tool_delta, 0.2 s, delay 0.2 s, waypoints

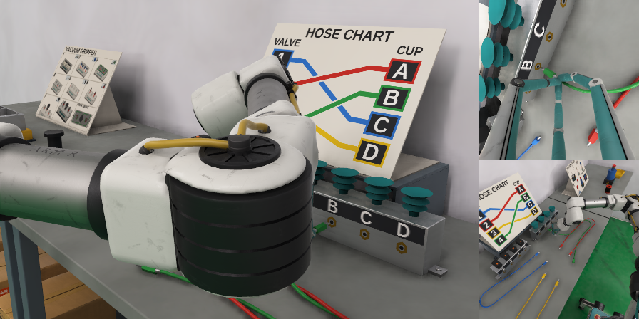R 119 367 800, 48 80 34, -64 59 -49, 0, tips 0 -1 196, 7 0 200, -5 1 200. Base. Camera 1230, 0 29 96, 100 -1 0

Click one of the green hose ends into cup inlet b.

R498495504498499499577t500533482i450475465m550472464 B500501500
